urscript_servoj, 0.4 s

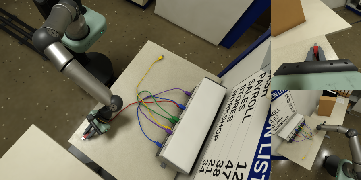R joints 56 63 48 77 79 -85 122, 537 -478 798, -22 -78 -58, -96 27 0, 15. Torso joints 384. Base. Camera 758 -433 1569, -19 34 -92, 83 55 3
servoj([0.9763, 1.1022, 0.8346, 1.3515, 1.3821, -1.4788, 2.1359])
rq_move(220)
set_torso([0.384])
set_base([0.000, 0.000, 0.0000])

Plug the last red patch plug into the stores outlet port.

servoj([1.0067, 1.0096, 0.8754, 1.4447, 1.3782, -1.4153, 2.0682])
rq_move(254)
